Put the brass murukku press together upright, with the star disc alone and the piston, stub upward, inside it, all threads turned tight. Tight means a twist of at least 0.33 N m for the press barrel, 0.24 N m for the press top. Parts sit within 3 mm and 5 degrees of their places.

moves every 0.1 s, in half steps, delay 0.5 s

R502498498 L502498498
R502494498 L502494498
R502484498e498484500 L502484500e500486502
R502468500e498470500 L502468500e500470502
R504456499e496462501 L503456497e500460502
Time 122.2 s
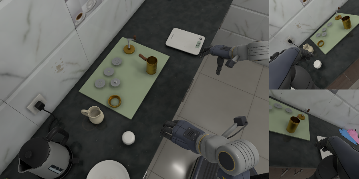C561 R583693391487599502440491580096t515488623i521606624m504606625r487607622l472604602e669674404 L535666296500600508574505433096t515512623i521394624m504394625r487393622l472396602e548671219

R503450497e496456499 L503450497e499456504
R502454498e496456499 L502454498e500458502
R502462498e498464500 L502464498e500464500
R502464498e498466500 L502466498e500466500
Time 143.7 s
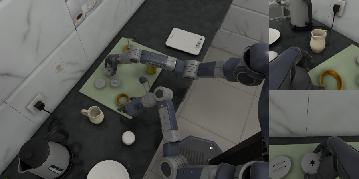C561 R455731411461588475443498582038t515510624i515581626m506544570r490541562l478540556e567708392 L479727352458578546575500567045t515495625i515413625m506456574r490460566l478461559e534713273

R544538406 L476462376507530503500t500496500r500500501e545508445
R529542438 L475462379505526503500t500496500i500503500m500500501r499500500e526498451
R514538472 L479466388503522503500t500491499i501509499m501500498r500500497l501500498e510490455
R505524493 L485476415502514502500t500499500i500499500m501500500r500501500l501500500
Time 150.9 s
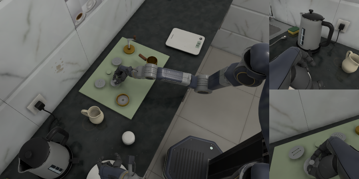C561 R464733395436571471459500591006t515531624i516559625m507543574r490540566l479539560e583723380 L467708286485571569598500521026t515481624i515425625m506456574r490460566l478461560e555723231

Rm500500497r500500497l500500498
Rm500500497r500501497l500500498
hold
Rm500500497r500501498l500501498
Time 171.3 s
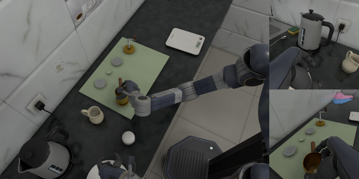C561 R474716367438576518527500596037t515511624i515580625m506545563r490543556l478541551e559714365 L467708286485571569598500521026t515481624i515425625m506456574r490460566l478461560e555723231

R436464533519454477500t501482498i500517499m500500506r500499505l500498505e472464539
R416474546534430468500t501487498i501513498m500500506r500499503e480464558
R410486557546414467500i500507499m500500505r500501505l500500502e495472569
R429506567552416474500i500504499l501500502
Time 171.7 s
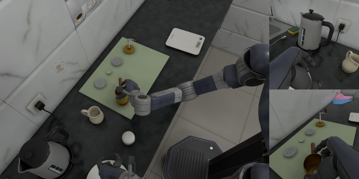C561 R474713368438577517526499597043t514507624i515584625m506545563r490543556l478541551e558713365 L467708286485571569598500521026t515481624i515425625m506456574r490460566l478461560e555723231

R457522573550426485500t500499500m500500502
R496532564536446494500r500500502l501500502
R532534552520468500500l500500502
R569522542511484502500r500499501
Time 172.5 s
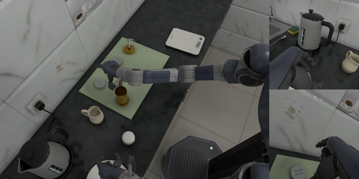C561 R452712390453587514440457567073t515488623i515606623m506544574r490541565l479539558e561708387 L467708286485571569598500521026t515481624i515425625m506456574r490460566l478461560e555723231

R564502402t498498499e525524457
R523502384e480504474
R483502381t499498499e438484489
R444502396e405466495
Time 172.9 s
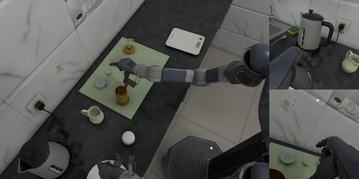C561 R473714393452586515437454563071t516489623i515606623m506544574r490540566l479539559e580719388 L467708286485571569598500521026t515481624i515425625m506456574r490460566l478461560e555723231

R413502423t501498499e393454491
R393500461e401446489
R385496499t503499500e419446494
R398496546t503501501e444454506
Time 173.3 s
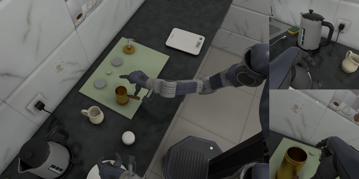C561 R484714372452586515437454563071t514489623i515606624m506544574r490540566l479539559e587725380 L467708286485571569598500521026t515481624i515425625m506456574r490460566l478461560e555723231

R418498582t503504501e470464521
R453498609e498480535
R488498622t500505501e524498544
R533498620t499504501e552520548
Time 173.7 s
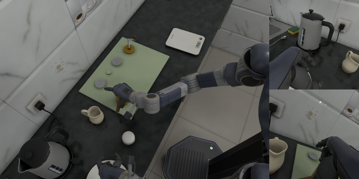C561 R463715358453587515437454563074t513486622i515606624m506544574r490540566l479539559e565715378 L467708286485571569598500521026t515481624i515425625m506456574r490460566l478461560e555723231

R570498601e575536541
R599500568t498502500e589548521
R616500531t498501500e594554499
R615500484e587554476
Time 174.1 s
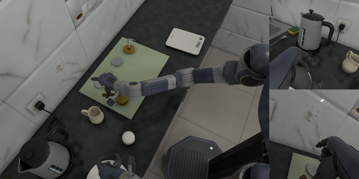C561 R448715376453587515437455563072t518488622i515606624m506544574r490540566l479539559e557707382 L467708286485571569598500521026t515481624i515425625m506456574r490460566l478461560e555723231

R605500446t498499500e570546457
R578502411t498499500e541532456
R545502389e504516464
R502504381e457494481
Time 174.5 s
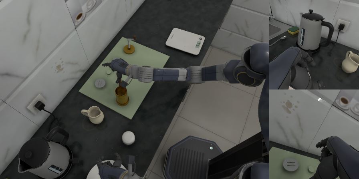C561 R464715395452586514437454563068t517493623i515606624m506544574r490540566l479539559e573714389 L467708286485571569598500521026t515481624i515425625m506456574r490460566l478461560e555723231

R462502386e419474494
R424500410t502499500e396458495
R400500440e395448491
R389500482t503499500e410446494
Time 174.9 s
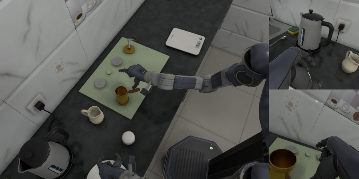C561 R484715381451586515438454563067t515494624i515606624m506544574r490540566l479539559e588724382 L467708286485571569598500521026t515481624i515425625m506456574r490460566l478461560e555723231

R390498521e432448499
R406498564e458458514
R432498597e482472529
R473498619t501501500e512492542
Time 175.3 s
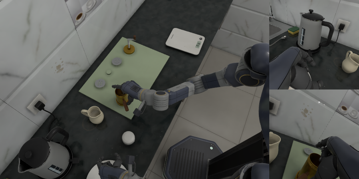C561 R473715360452587515437454563067t513493623i515606624m506544574r490540566l479539559e573720379 L467708286485571569598500521026t515481624i515425625m506456574r490460566l478461560e555723231

R511498623e539510547
R554498611e565530543
R587500587t498501500e585544532
R611500547e595552511
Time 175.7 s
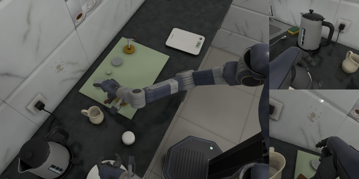C561 R450715367453587515437455563069t516491623i515606624m506544574r490540566l479539559e558709379 L467708285485571569598500521026t515481624i515425625m506456574r490460566l478461560e555723231

R619500508t497501500e593554487
R611500463e580550464
R594500427t498500500e559540452
R561502398e522524460
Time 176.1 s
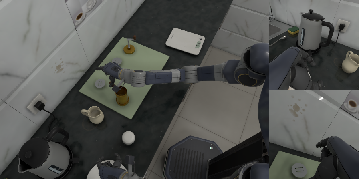C561 R455715391452587514437455563068t518492623i515606624m506544574r490540566l479539559e565710388 L467708286485571569598500521026t515481624i515425625m506456574r490460566l478461560e555723231

R525504386e484506473
R493502397e454490488
R476500419t501499500e442482497
R476500450t501497500e452484498
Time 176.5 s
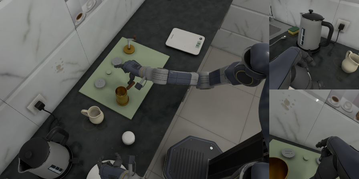C561 R479715390451586514438454563066t515494624i515606624m506544574r490540566l479539559e585722385 L467708286485571569598500521026t515481624i515425625m506456574r490460566l478461560e555723231

R484500473t501496499e471488498
R493498489t502497499e486494501
Rt502499499
Rt503501500
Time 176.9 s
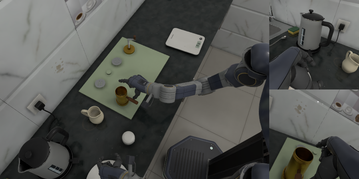C561 R483716368452586515437454563066t514494624i515606624m506544574r490540566l479539559e584724379 L467708286485571569598500521026t515481624i515425625m506456574r490460566l478461560e555723231

hold
hold
hold
hold
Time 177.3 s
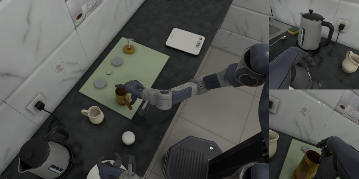C561 R479716362452587515437454563069t514491623i515606624m506544574r490540566l479539559e577722379 L467708286485571569598500521026t515481624i515425625m506456574r490460566l478461560e555723231

R500500500
hold
Rt502500500
hold
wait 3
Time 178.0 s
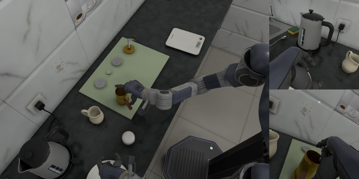C561 R479716362452587515437455563069t515491623i515606624m506544574r490540566l479539559e577722379 L467708286485571569598500521026t515481624i515425625m506456574r490460566l478461560e555723231

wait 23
R502498502t502503502i500497501
R507484505t502507503i500494502
R516472509t502506502
R535474519498500500500t499502501
R555486533496500501500t498497499
R578498556492500500500
R595508575485500499500
R596514587482498500500
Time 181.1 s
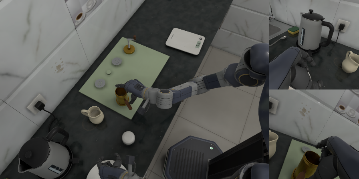C561 R480714363452587515437454563063t517495625i515602625m506544574r490540566l479539559e577722379 L467708286485571569598500521026t515481624i515425625m506456574r490460566l478461560e555723231

R588516597480500502500
R575520606480500502500
R562524613478500501500
R548526620476502501500
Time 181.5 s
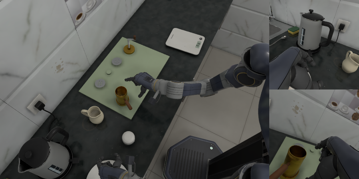C561 R494712372452587510437458565063t516494624i515600625m506544574r490540566l479539559e588726377 L467708286485571569598500521026t515481624i515425625m506456574r490460566l478461560e555723231

R534528625474502504500
R516526628474502504500e491492580
R500526627474502504500
R483528625474504504500
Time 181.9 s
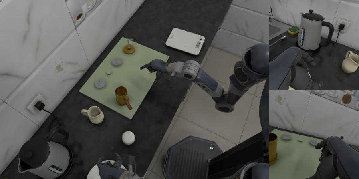C561 R512716394451587496437468571064t515493624i515600625m506544574r490540566l479539559e609731359 L467708286485571569598500521026t515481624i515425625m506456574r490460566l478461560e555723231

R466526621475504506500
R450524616479504505500
R439524610480504504500
R430522600484506504500
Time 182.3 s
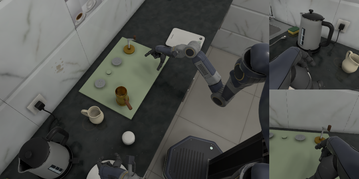C561 R517722421449584480438481577064t515493624i515600625m506544574r490540566l479539559e608730367 L467708286485571569598500521026t515481624i515425625m506456574r490460566l478461560e555723231

R427518586489506505500
R439512559495504503500
R458508532498502500500e466462532
R478504511
